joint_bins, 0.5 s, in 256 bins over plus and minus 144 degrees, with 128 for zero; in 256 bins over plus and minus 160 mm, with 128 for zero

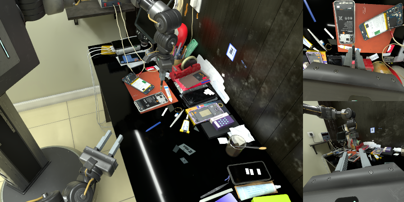R joints 46 24 -78 88 -6 29 -135, 487 82 194, 1 99 11, 100 -1 5, 34. L joints 84 62 -99 88 -77 -2 155, 487 504 120, 0 0 -100, -62 78 0, 9. Torso joints 762. Camera 763 -273 879, -25 61 -75, 91 42 4

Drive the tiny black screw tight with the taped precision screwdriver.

128 128 128 128 128 128 128 79 131 128 123 129 131 129 87 0 127
